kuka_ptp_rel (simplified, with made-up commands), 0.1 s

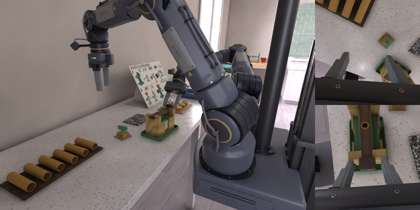R joints 71 51 80 117 136 -55 -56, 395 -183 118, 6 58 -81, 99 -11 -1, 50. L joints -16 34 -1 70 -17 82 41, 533 137 266, -1 -3 -100, 38 -93 2, 68. Torso joints 497. Base. Camera 5 703 432, 44 -84 -31, -88 -47 1

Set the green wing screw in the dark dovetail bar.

R: PTP_REL {A1 0.01, A2 -0.11, A3 0.16, A4 -0.03, A5 0.13, A6 -0.10, A7 0.04}
L: PTP_REL {A1 -3.10, A2 0.98, A3 -0.70, A4 -0.46, A5 0.32, A6 0.20, A7 -1.72}
SET_torso({t1 -1.1})
